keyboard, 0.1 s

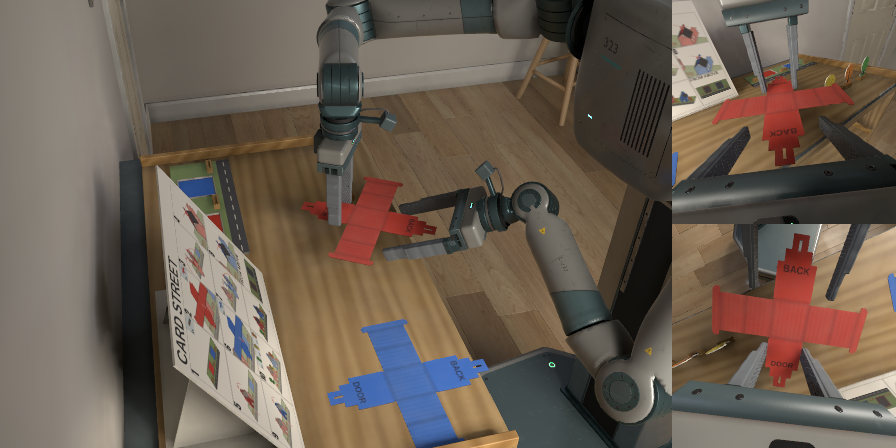R 7 828 1107, 0 100 0, -28 0 -96, 61. L 119 860 1075, -87 42 25, 28 0 96, 128. Base. Camera 908, 0 62 79, 100 0 0

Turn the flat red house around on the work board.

R> d1 f6 x1 L> a7 f4 w2
